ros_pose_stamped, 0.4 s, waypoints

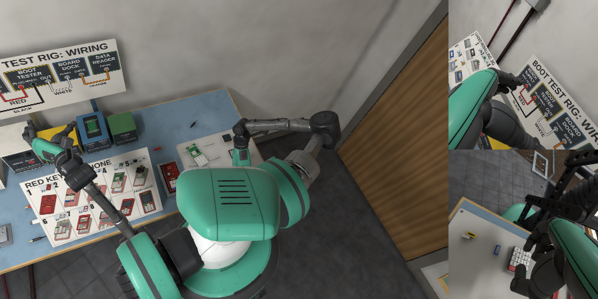R 277 -340 43, 14 -5 -99, -92 35 -15, 11, tips 18 28 107, 18 65 108, 6 44 74, -10 40 66, -22 39 59. L 540 239 460, 86 -44 -26, -47 -88 -4, 96, tips 15 12 123, 21 -106 124, 4 -106 125, -13 -107 122, -28 -104 102. Base. Camera -147 215 1326, 36 -36 -86, -56 -82 11
right_pose: {position: {x: 0.2767, y: -0.3402, z: 0.0431}, orientation: {x: -0.566, y: 0.821, z: -0.059, w: 0.045}}
right_gripper: {position: 0.0114}
right_thumb: {thumb_x: 0.0176, thumb_y: 0.0282, thumb_z: 0.1065}
right_index: {index_x: 0.0176, index_y: 0.0655, index_z: 0.1076}
right_middle: {middle_x: 0.0058, middle_y: 0.0437, middle_z: 0.0744}
right_ring: {ring_x: -0.0098, ring_y: 0.0402, ring_z: 0.0660}
right_little: {little_x: -0.0216, little_y: 0.0392, little_z: 0.0591}
left_pose: {position: {x: 0.5399, y: 0.2389, z: 0.4604}, orientation: {x: 0.769, y: -0.202, z: 0.592, w: 0.131}}
left_gripper: {position: 0.0960}
left_thumb: {thumb_x: 0.0151, thumb_y: 0.0120, thumb_z: 0.1231}
left_index: {index_x: 0.0211, index_y: -0.1056, index_z: 0.1242}
left_middle: {middle_x: 0.0040, middle_y: -0.1062, middle_z: 0.1253}
left_ring: {ring_x: -0.0126, ring_y: -0.1069, ring_z: 0.1215}
left_little: {little_x: -0.0281, little_y: -0.1044, little_z: 0.1022}
base: {forward: 0.0000, left: 0.0000, turn_left: 0.000}

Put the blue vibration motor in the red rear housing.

right_pose: {position: {x: 0.2597, y: -0.3683, z: 0.0187}, orientation: {x: -0.630, y: 0.777, z: 0.003, w: -0.001}}
right_gripper: {position: 0.0115}
right_thumb: {thumb_x: 0.0177, thumb_y: 0.0280, thumb_z: 0.1063}
right_index: {index_x: 0.0172, index_y: 0.0658, index_z: 0.1075}
right_middle: {middle_x: 0.0057, middle_y: 0.0439, middle_z: 0.0746}
right_ring: {ring_x: -0.0098, ring_y: 0.0403, ring_z: 0.0659}
right_little: {little_x: -0.0210, little_y: 0.0389, little_z: 0.0583}
left_pose: {position: {x: 0.5407, y: 0.2390, z: 0.4599}, orientation: {x: 0.769, y: -0.202, z: 0.592, w: 0.131}}
